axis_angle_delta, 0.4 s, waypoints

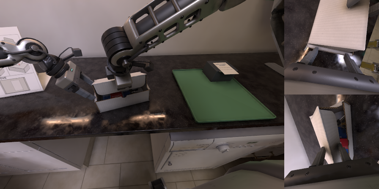R 461 -29 124, 54 3 -84, -84 -4 -54, 41. L 492 100 81, 3 -50 -86, -100 -5 0, 84. Base. Head -15 46. Camera 114 -21 392, 67 -18 -72, -26 -96 0

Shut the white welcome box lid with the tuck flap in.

right position: -1.0 -0.1 -1.7; rotation: -0.08 1.00 0.00 7.8; gripper: 7.0
left position: 0.0 0.1 -1.8; rotation: 0.96 -0.14 -0.23 2.5; gripper: 8.4
base: 0.0 0.0 0.0
head: 0.1 -0.1
